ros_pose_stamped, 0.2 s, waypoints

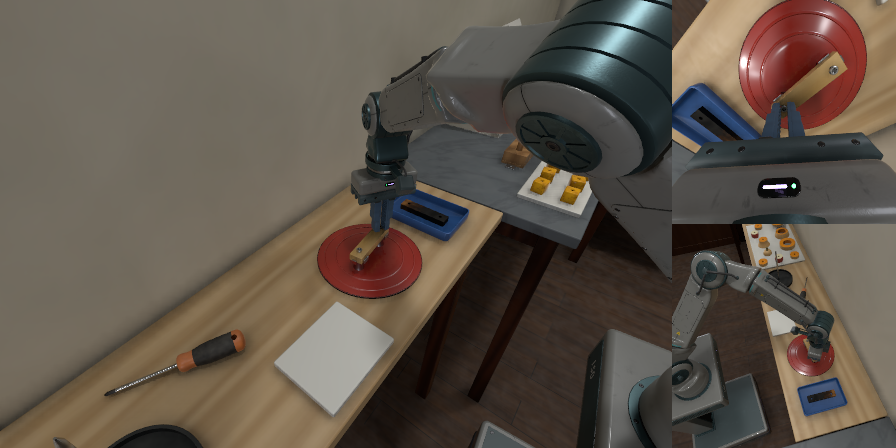R 577 -105 63, 0 0 -100, 61 80 0, 9. Base. Camera 340 392 507, 44 -64 -63, -83 -55 -2
pose: {position: {x: 0.5770, y: -0.1053, z: 0.0634}, orientation: {x: 0.320, y: 0.948, z: 0.002, w: 0.000}}
gripper: {position: 0.0093}
base: {forward: 0.0000, left: 0.0000, turn_left: 0.000}

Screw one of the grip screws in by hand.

pose: {position: {x: 0.5779, y: -0.1042, z: 0.0623}, orientation: {x: 0.561, y: 0.828, z: 0.004, w: 0.000}}
gripper: {position: 0.0000}
